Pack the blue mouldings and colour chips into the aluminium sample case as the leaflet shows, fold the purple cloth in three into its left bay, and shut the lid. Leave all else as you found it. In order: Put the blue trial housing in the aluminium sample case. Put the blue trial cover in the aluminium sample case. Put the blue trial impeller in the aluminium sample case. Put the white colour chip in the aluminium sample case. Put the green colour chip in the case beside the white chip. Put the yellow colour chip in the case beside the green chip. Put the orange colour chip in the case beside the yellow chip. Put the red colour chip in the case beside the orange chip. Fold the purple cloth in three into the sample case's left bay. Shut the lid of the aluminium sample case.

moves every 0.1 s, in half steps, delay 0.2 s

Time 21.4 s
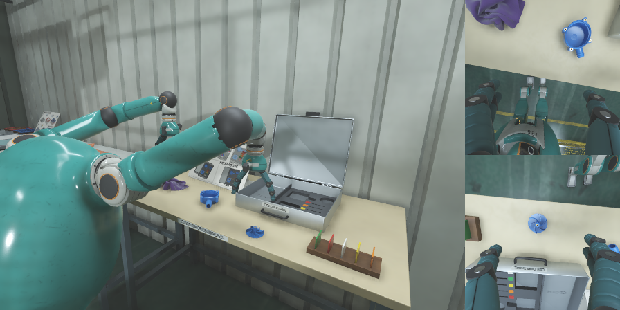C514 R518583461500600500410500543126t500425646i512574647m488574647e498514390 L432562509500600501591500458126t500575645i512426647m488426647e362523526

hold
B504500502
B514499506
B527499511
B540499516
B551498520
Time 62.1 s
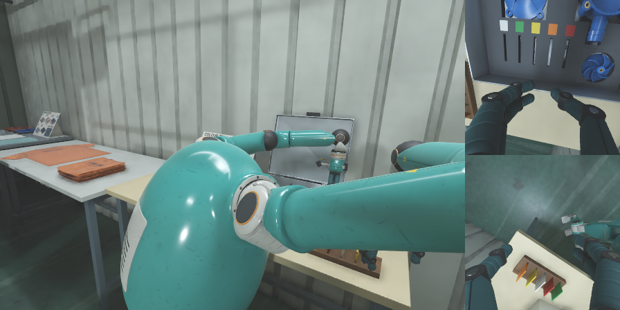C514 R589584371500600500401500489096t500443646i512556647m488556647e563517301 L605597489496599490539511592025t500522645i512480646m488480647e539547522

L474500395504436504500
L474500395504438504500
L476500395504436502500
L481500415504448502500
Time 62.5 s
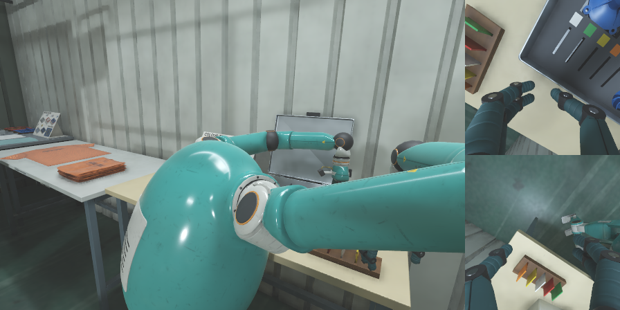C514 R589584371500600500401500489096t500443646i512556647m488556647e563517302 L599597465499600492492508599025t500522645i512480646m488480647e543546516

L487500453502470502500
L495500480500486502500
L495502480500494502500e505488488
L488504463500500502500e506432474
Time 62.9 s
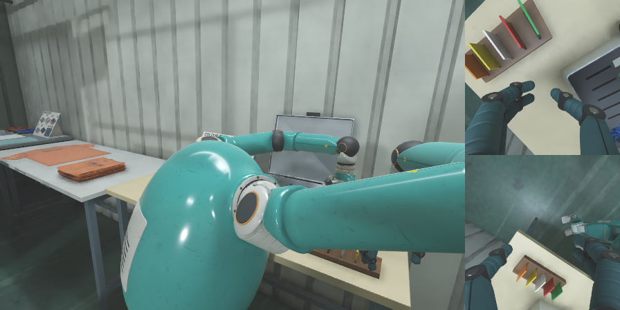C514 R589584371500600500401500489096t500443646i512556647m488556647e563517302 L595597450500600495462505592025t500522645i512480646m488480647e547545510

L486504463500500502500e500372460
L497498490500488500500e485350453
L508492508500482498500e478384461
L506492502500484498500e487442475
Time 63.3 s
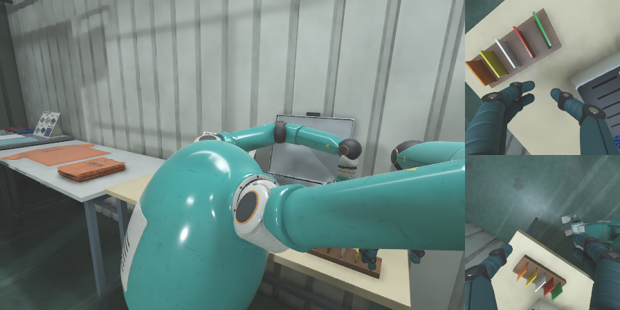C514 R589584371500600500401500489096t500443646i512556647m488556647e563517301 L593598444498600496460503591025t500521645i512480646m488480647e547522502

L499498490500490500500e497480484
L495502484500492500500e503484478
L495500480500492500500e498468468
L493502480500492502500e496462460
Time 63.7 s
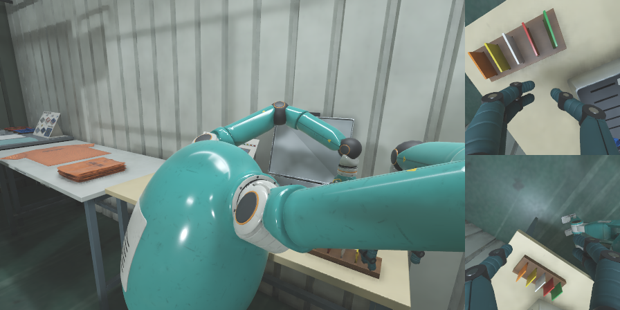C514 R589584371500600500401500489096t500443646i512556647m488556647e563517302 L594597444500600496450504586025t500521645i512480646m488480647e545513497

Re500500500 L497496482502490500500e491454448
L490500459502476500500e484432397
L480504429504460502500e473424339
L483500417506454500500e461438320
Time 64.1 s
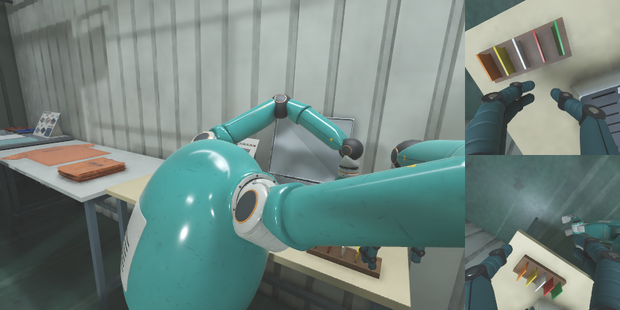C514 R589584371500600500401500489096t500443646i512556647m488556647e563518302 L592598440500600497442503582025t500521645i512480646m488480647e543503482

L484522427504458502500e471482345
L489526451500468500500e480502391
L495518478e491506450
hold
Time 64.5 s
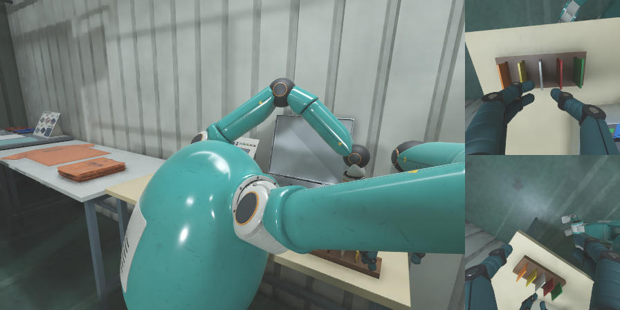C514 R589584371500600500401500489096t500443646i512556647m488556647e563517302 L589600424500600501420500560025t500521645i512480646m488480647e537495449

hold
L498498498500500500500
hold
hold
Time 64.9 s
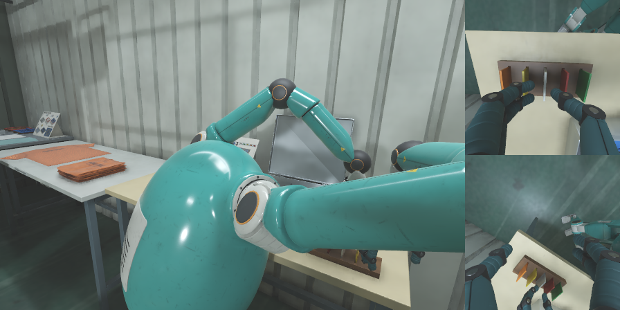C514 R589584371500600500401500489096t500443646i512556647m488556647e563517301 L589602422500600500418500557025t500521645i512480646m488480647e536495448

hold
L502516506500498500500t500497500i500503500m500504500
L503532510500496500500t500496500i500504500m500505500
L500538508500496502500t500498500i500501500m500501500
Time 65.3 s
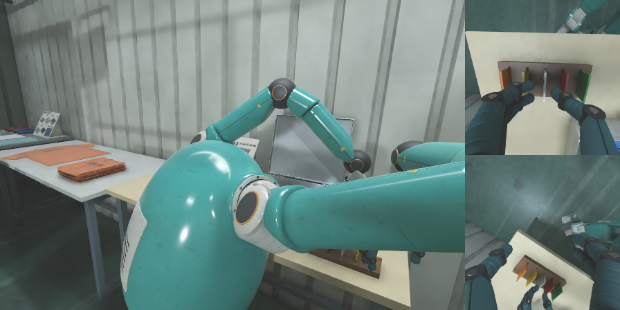C514 R589584371500600500401500489096t500443646i512556647m488556647e563517301 L588602422500600500417500556024t500521645i512480646m488480647e537496448

L500532502t500496499i500503499m500503499
L500518500t500498500i500502500m500501500
Lt500495499i500504499m500505499
Lt500491497i500507498m500508498
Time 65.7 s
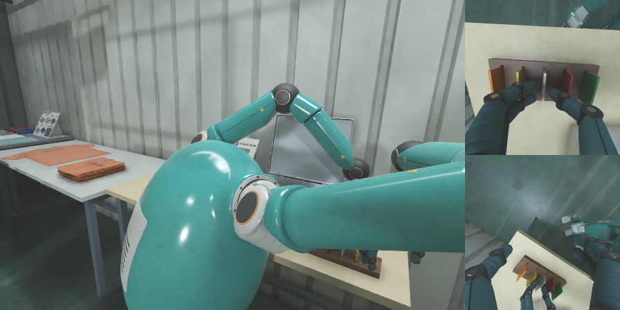C514 R589584371500600500401500489096t500443646i512556647m488556647e563517301 L589609424499600500416499555017t500517645i512483646m488484646e540500447

Lt500488495i500510497m500511496
Lt500499501i500501501m500502501
Lt500506503i500500502m500496502
Lt500502501i500498501m500499500
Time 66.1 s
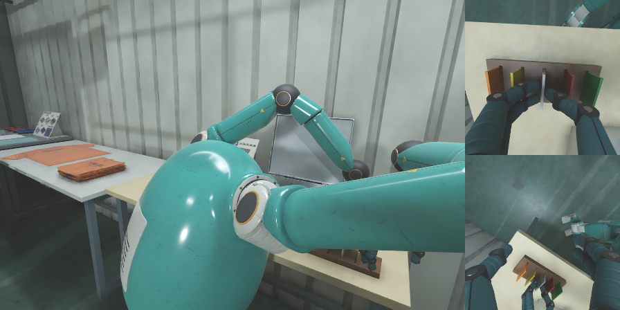C514 R589584371500600500401500489096t500443646i512556647m488556647e563517301 L589609424499600500416499555001t500509642i512490644m488491645e539500447

Lt500491496i500507497m500508497
Lt500481491i500513494m500515494
Lt500499502i500502501m500502501
Lt500500501i500500501m500501500
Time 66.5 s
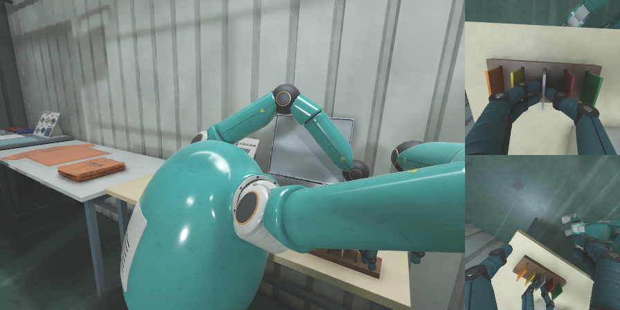C514 R589584371500600500401500489096t500443646i512556647m488556647e563517301 L589609424499600500416500555001t500509643i512491645m488491645e539500447

Lt500493497i500506498m500507497
Lt500484490i500513493m500513493
hold
L500496500t500484491i500514494m500514494
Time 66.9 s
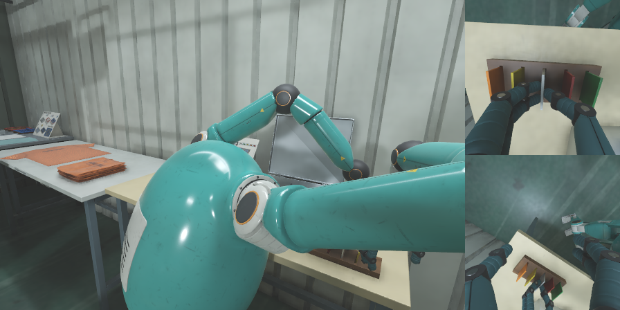C514 R589584371500600500401500489096t500443646i512556647m488556647e563517301 L589609424499600500416500555000t500509644i512491645m488492645e539500447

L500474500t500484492i500513495
L500450500
L498426504500502498500
L499416510500508498500
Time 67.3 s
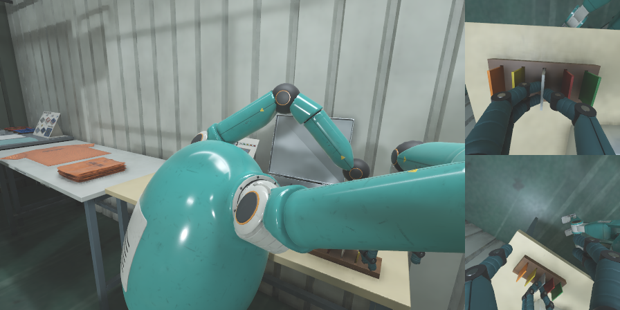C514 R589584371500600500401500489096t500443646i512556647m488556647e563517301 L589605424500600500416500555000t500508643i512492645m488492645e537497448

L494430528500524498500
L491458551500540496500
L488482571500552496500
L487494581500562494500e494484601
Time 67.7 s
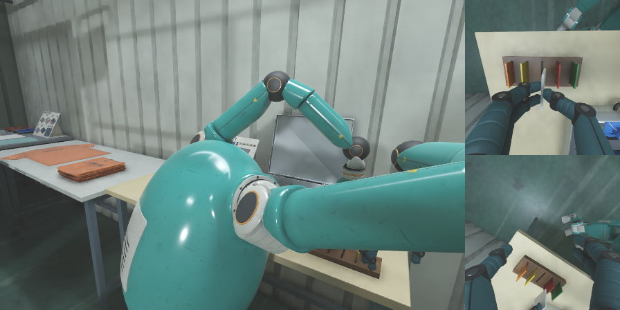C514 R589584371500600500401500489096t500443646i512556647m488556647e563517301 L588590428502600500424501565000t500508643i512492645m488492645e531487456

L485500585500566494500e495496628
L485500585500566492500e494510639
L485500585500564492500e486524645
L487500585500564494500e480540643
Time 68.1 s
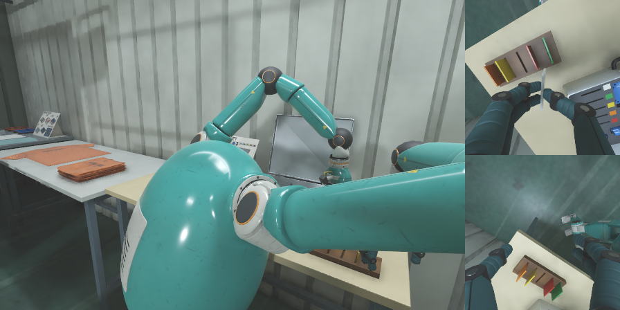C514 R589584371500600500401500489096t500443646i512556647m488556647e563517301 L585589446505600497462505592000t500508643i512492645m488492645e530486482

L487502587500566494500e474552636
L487498587500566492500e463546616
L485502583500562492500
L486508577500560494500
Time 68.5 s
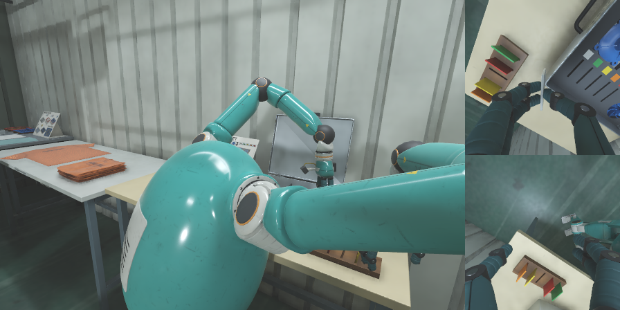C514 R589584371500600500401500489096t500443646i512556647m488556647e563518301 L582589464508599492512507599000t500508643i512492645m488492645e523496512

L490526561502548496500
L495542544502534496500
L497562522500518498500
L498572508500506500500
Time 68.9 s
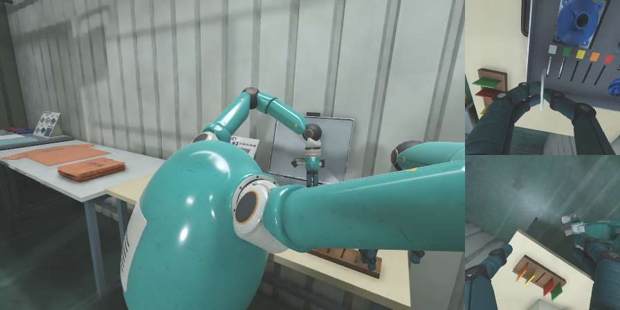C514 R589584371500600500401500489096t500443646i512556647m488556647e563517302 L579592479509599488550505586000t500508643i512492645m488492645e518503525

L498548500
L500516500
hold
hold
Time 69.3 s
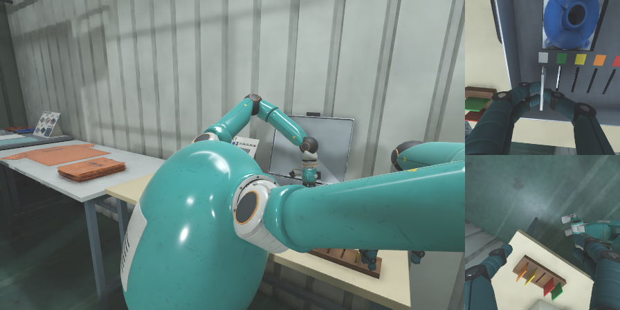C514 R589584371500600500401500489096t500443646i512556647m488556647e563517301 L579604481509599488555506584000t500508643i512492645m488492645e521508525

L504500506
L507500510500498500500
L506500508
L502500504500498500500
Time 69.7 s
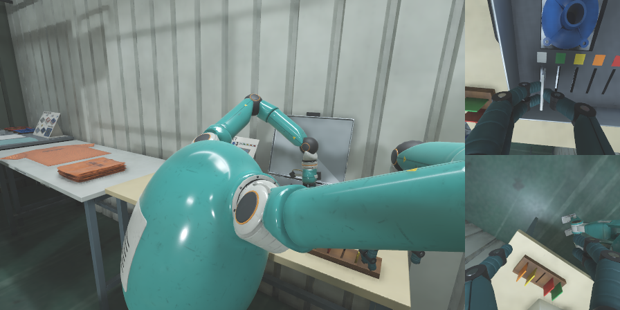C514 R589584371500600500401500489096t500443646i512556647m488556647e563517302 L579604482509599488554505584000t500508643i512492645m488492645e521508526

L500500500
hold
L500500498
L495500490498502504500
L491498484496504508500
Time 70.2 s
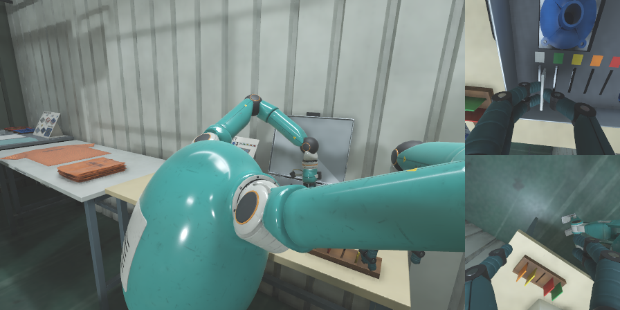C514 R589584371500600500401500489096t500443646i512556647m488556647e563517302 L580604483509599488553505584000t500508643i512492645m488492645e521508526

L493498488496504506500
hold
hold
hold
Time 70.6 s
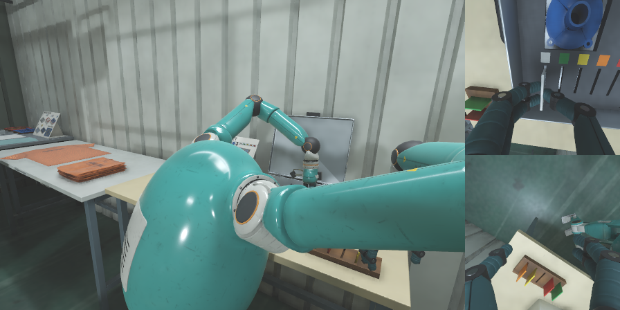C514 R589584371500600500401500489096t500443646i512556647m488556647e563517302 L578604480505599486555509583000t500508643i512492645m488492645e522509525

L500504502
L500508502
L500508502
L500506500
L500508500
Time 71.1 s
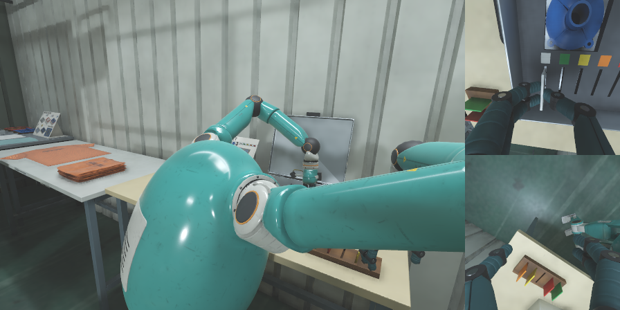C514 R589584371500600500401500489096t500443646i512556647m488556647e563517302 L578605480505599486555509583000t500508643i512492645m488492645e522510526

L498510500
L498508500
hold
hold
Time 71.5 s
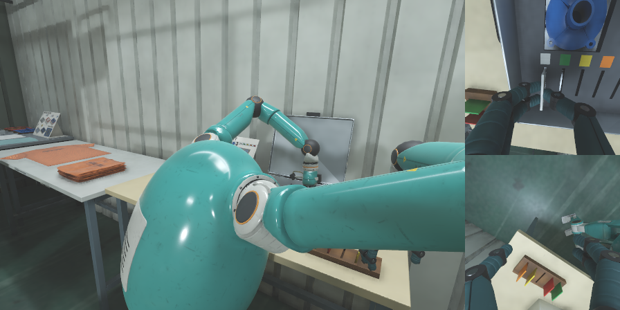C514 R589584371500600500401500489096t500443646i512556647m488556647e563517302 L578606480505599486555509583000t500508643i512492645m488492645e522510526

hold
L498500502
L496502504
L498502502502498504500
L502504498504498506500i500514493
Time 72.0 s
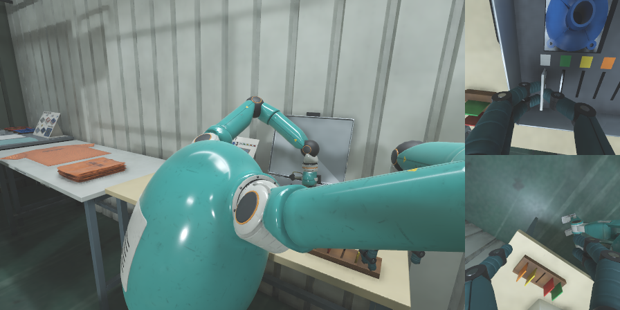C514 R589584371500600500401500489096t500443646i512556647m488556647e563517302 L578607481505599486555509583000t500508643i512492646m488492645e522510526

L506508496507500510500
L506512496507500514500
L506512496507500514500
L506510496507500512500
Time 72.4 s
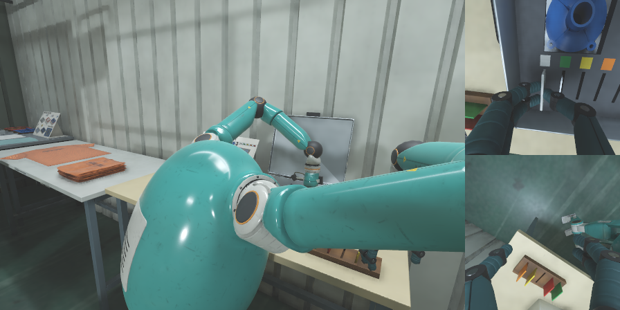C514 R589584371500600500401500489096t500443646i512556647m488556647e563517302 L578608480498599490554510584000t500508643i512492645m488492645e527511522

L504506498504500508500
hold
hold
hold
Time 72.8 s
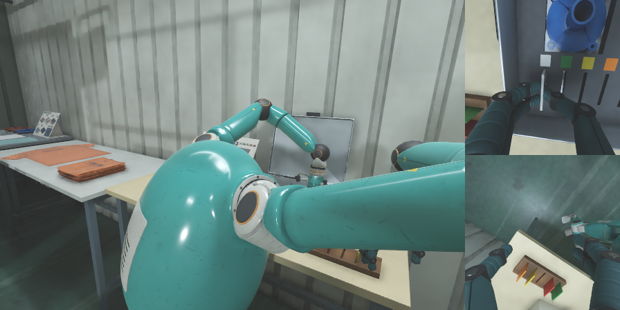C514 R589584371500600500401500489096t500443646i512556647m488556647e563517302 L579610480492599493553510584000t500508643i512492645m488492645e531513519

Lt500492496i500507497m500507497
Lt500501500i500501500m500501500
Lt500501500i500498500m500499500
Lt500502500i500497500m500497500
L500500500t500503500i500496500m500496500
hold
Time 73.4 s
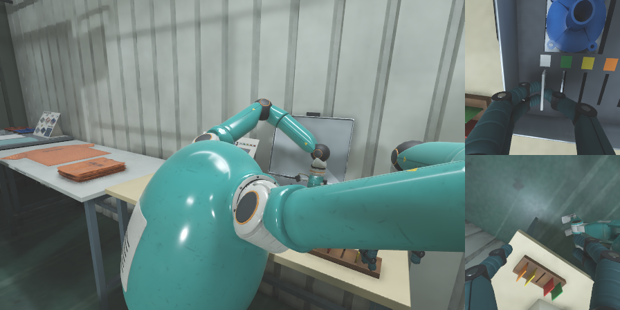C514 R589584371500600500401500489096t500443646i512556647m488556647e563517302 L579610480492599493553510584002t500510644i512491646m488491646e531513519

Li500497500m500497500
Lt500502501i500497501m500497501
Lt500503501
L500498500m500498500
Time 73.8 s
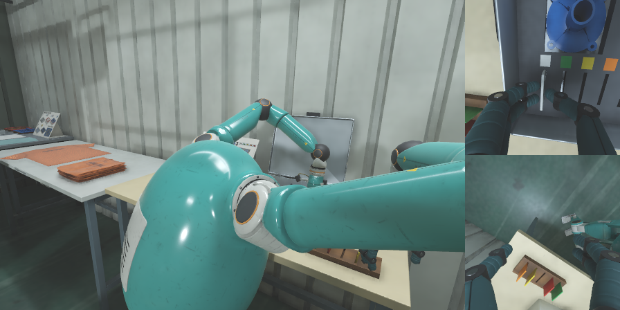C514 R589584371500600500401500489096t500443646i512556647m488556647e563517302 L579610480492599493553510584010t500513644i512486646m488487646e531513519

L500484500t500503501i500499500m500498500
L500462500i500499500e488478497
L497448490500510498500e486470493
L494448474500526498500
L494460458500542498500
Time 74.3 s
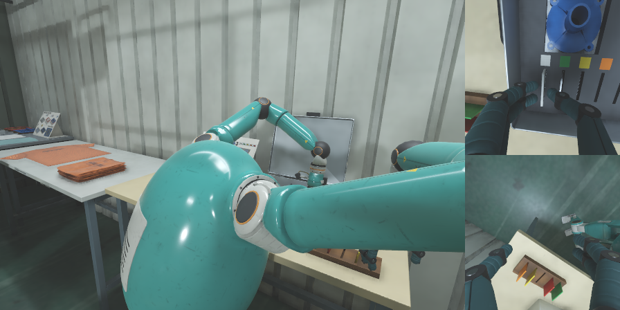C514 R589584371500600500401500489096t500443646i512556647m488556647e563518301 L579604480492599493554510584014t500516645i512485647m488485646e528509519

L493482446500556498500
L492494436500564496500
L490500434500566494500
L488500433500568494500
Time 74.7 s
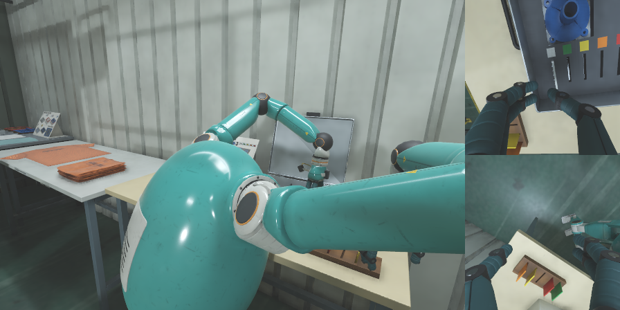C514 R589584371500600500401500489096t500443646i512556647m488556647e563518301 L578597470493600496580509560015t500516645i512485647m488485646e531507515

L488500435500568496500
L490500434500566496500e526502464
L490500434498566494500e524500463
L490500434498566494500
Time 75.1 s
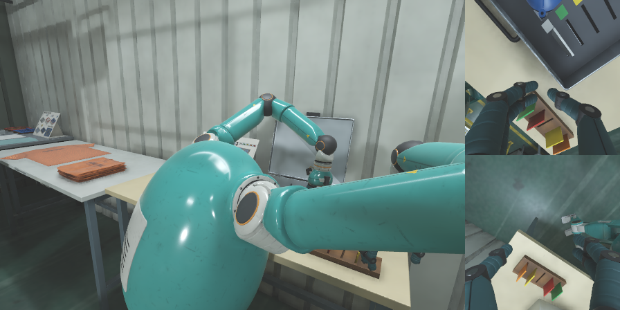C514 R589584371500600500401500489096t500443646i512556647m488556647e563517301 L575597456495600499599505512015t500516645i512485647m488485646e536507508

L488504437500566496500
L491512442500560496500
L493524452498548496500
L494526468498532498500
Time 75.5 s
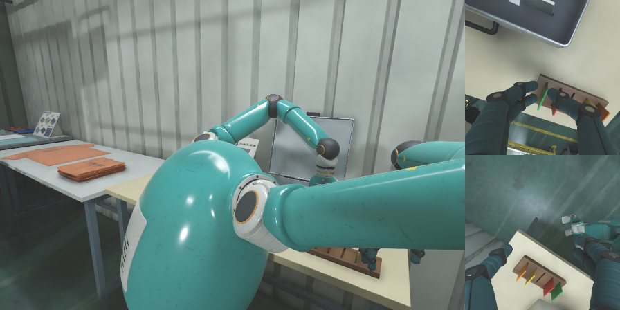C514 R589584371500600500401500489096t500443646i512556647m488556647e563517302 L573598441498600500593502463015t500516645i512485647m488485646e542509500

L497514486500514498500
hold
hold
hold
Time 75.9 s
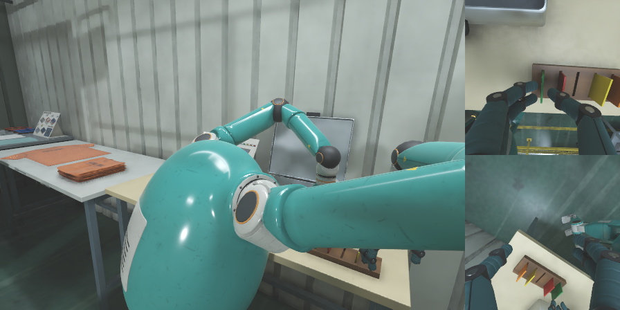C514 R589584371500600500401500489096t500443646i512556647m488556647e563517302 L572602436500600500584500445015t500516645i512485647m488485646e544511497

hold
L498516494
L495532486500502500500
L497536490
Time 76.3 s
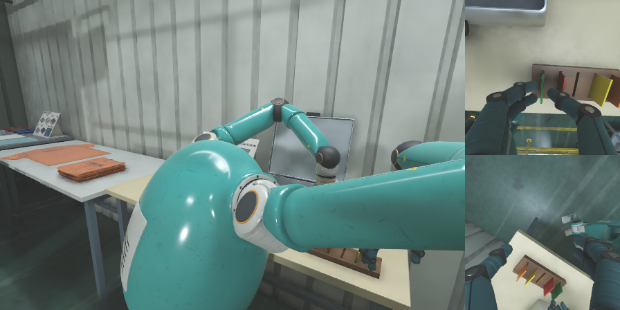C514 R589584371500600500401500489096t500443646i512556647m488556647e563517302 L572603435500600500584500445015t500516645i512485647m488485646e545512497

L500530496
L500518500
L500506500
hold
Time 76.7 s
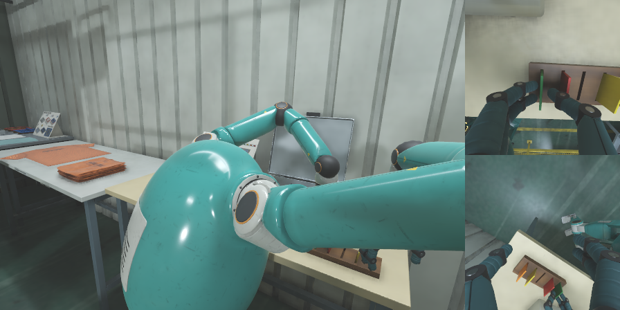C514 R589584371500600500401500489096t500443646i512556647m488556647e563517302 L572609434500600500583500445015t500516645i512485647m488485646e547515495

hold
Lt500495500i500505500m500504500
hold
Lt500495500i500505500m500504500
Lt500495500i500505500m500504500
Lt500495500i500505500m500504500
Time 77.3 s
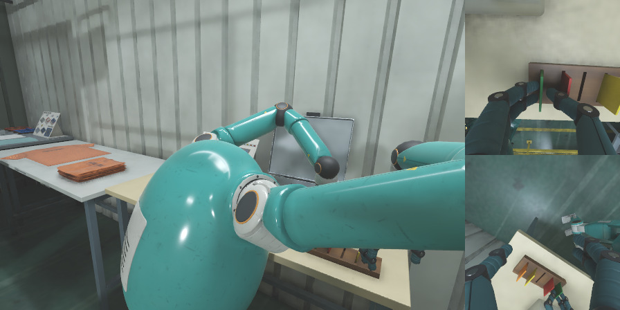C514 R589584371500600500401500489096t500443646i512556647m488556647e563517302 L572609434500600500583500445007t500512645i512489647m488488646e547515495

Lt500495500i500505500m500504500
Lt500501500i500501499m500505500
Lt500495498i500505498m500503499
Lt500487493i500511495m500508496
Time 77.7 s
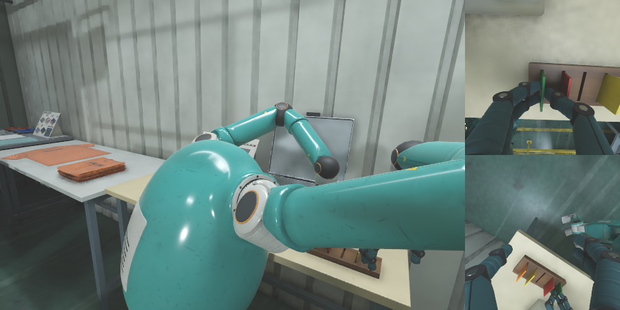C514 R589584371500600500401500489096t500443646i512556647m488556647e563517302 L572609434500600500583500445001t500509646i512491648m488491647e547515495

Lt500479488i500516492m500513493
L500486500t500479488i500517492m500514493
L500462500e488476503
L500436502500498500500e480462507
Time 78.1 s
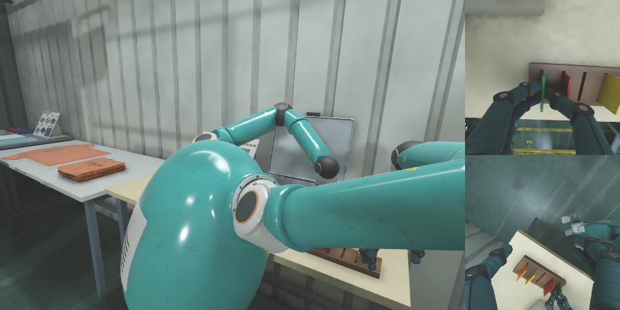C514 R589584371500600500401500489096t500443646i512556647m488556647e563517302 L572609434500600500583500445000t500508645i512492647m488492646e547515495

L500418504500496500500m500514493e473458512
L505420518498486500500e467462526
L508444540496468502500e466474538
L513470559494452502500
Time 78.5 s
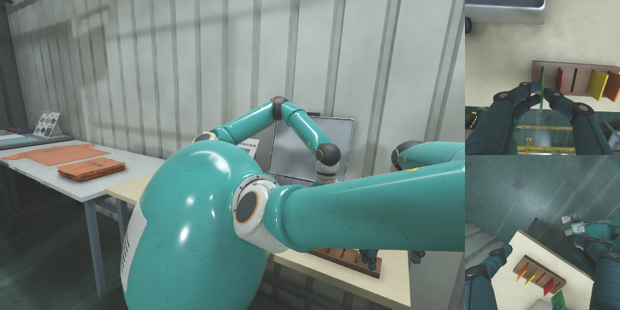C514 R589584371500600500401500489096t500443646i512556647m488556647e563517302 L572594435501600500585499447000t500508645i512493647m488492646e541506498

L516488575494442502500
L519496581494436502500
L519502583494434502500
L521502585494432500500
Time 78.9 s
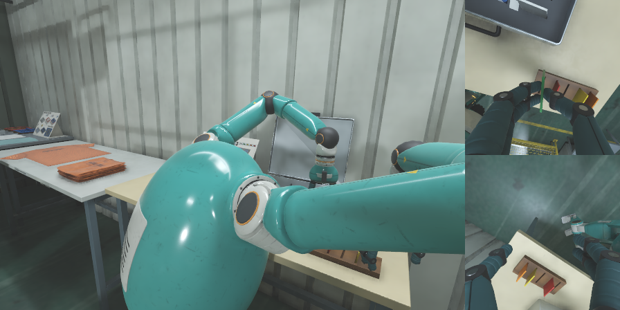C514 R589584371500600500401500489096t500443646i512556647m488556647e563518301 L575588449500600496598499482000t500508645i512493647m488492646e533505510

L519500585494434500500e459498544
L519500583494434502500e460500540
L519498581492434502500e462502536
L519502583494434500500e464504534
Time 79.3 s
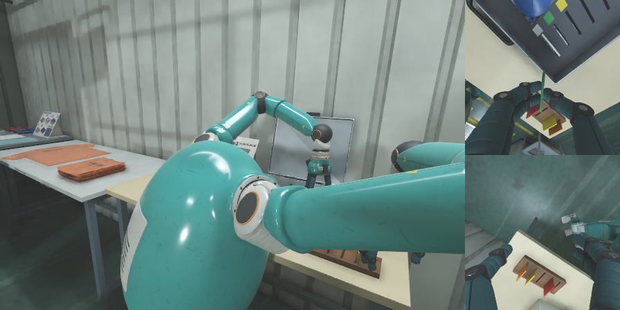C514 R589584371500600500401500489096t500443646i512556647m488556647e563518301 L579588467503600491594500533000t500508645i512493647m488492646e524505520

L519502581494436500500e468506530
L514516569494446500500e479508521
L511534553496458502500
L508550534498472500500
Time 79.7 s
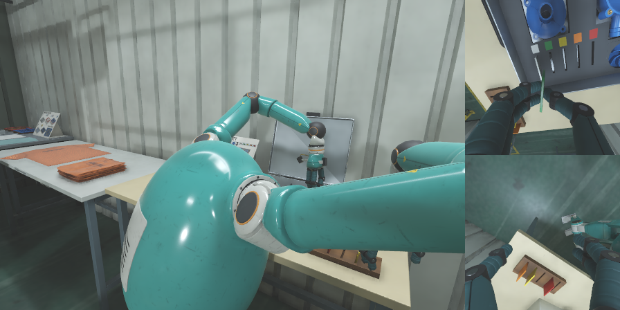C514 R589584371500600500401500489096t500443646i512556647m488556647e563518301 L583589485507599488567505574000t500508645i512493647m488492646e517507527

L503572516500488500500
L502562504
L500530500
hold
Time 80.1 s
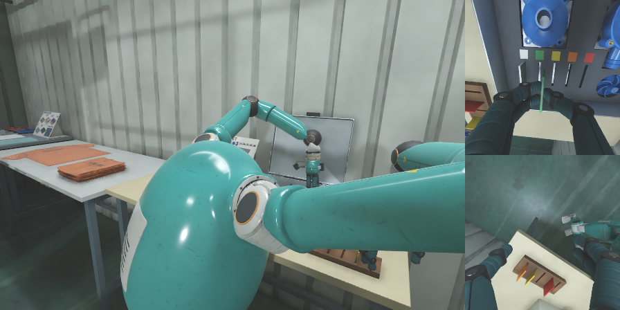C514 R589584371500600500401500489096t500443646i512556647m488556647e563517301 L585602491508599487554506584000t500508645i512493647m488492646e520512528

hold
hold
L493502490502496502500
L487502481504494502500
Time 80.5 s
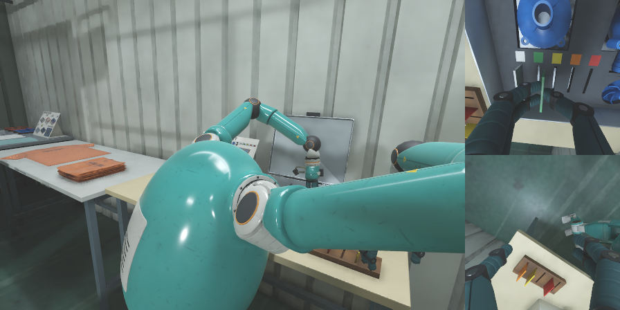C514 R589584371500600500401500489096t500443646i512556647m488556647e563517301 L585604491509599488554506584000t500508645i512493647m488492646e520512528

L489502485
hold
hold
hold
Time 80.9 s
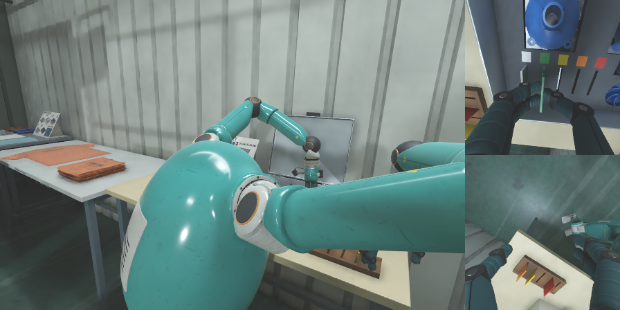C514 R589584371500600500401500489096t500443646i512556647m488556647e563517301 L583604488508599490552504585000t500508645i512493647m488492646e521511527

hold
L498502500500502502500
L498504500
L500504500t500481490i500517492m500515493
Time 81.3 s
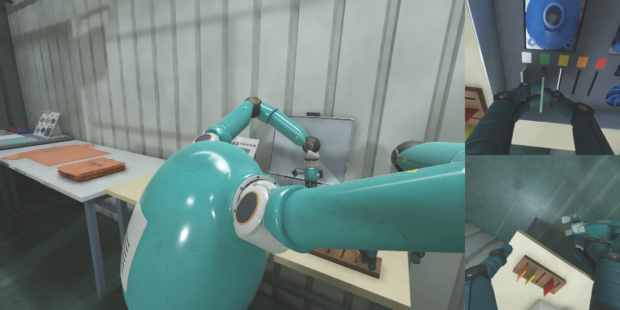C514 R589584371500600500401500489096t500443646i512556647m488556647e563517301 L583604488508599490552505585000t500508645i512493647m488492646e521511527

L500506500
L500510500
L500512500
hold
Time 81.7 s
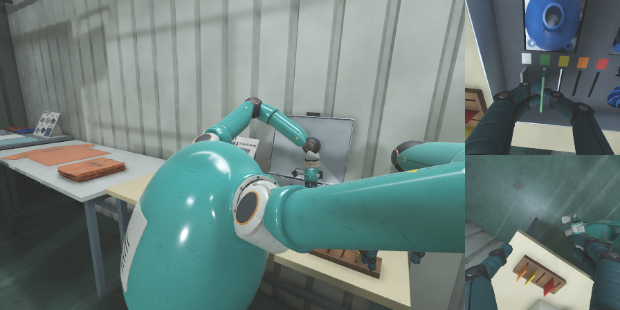C514 R589584371500600500401500489096t500443646i512556647m488556647e563517301 L582605488507599490552505585000t500508645i512493647m488492646e521512527

L500502500
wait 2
L498500502
L496500502
L498502500502500502500
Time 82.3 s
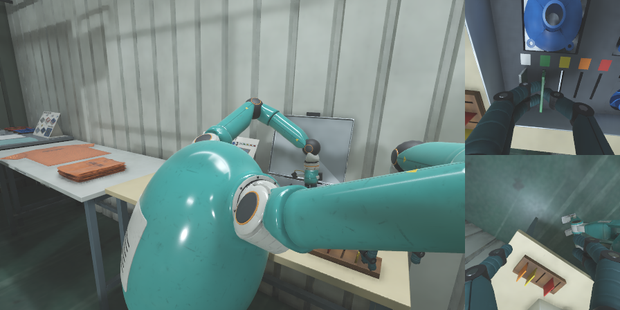C514 R589584371500600500401500489096t500443646i512556647m488556647e563517301 L582607488507599490552505585000t500508645i512493647m488492646e522512527

L500504498504500506500
L504508498507500512500
L508512496507500514500
L508514496507500514500
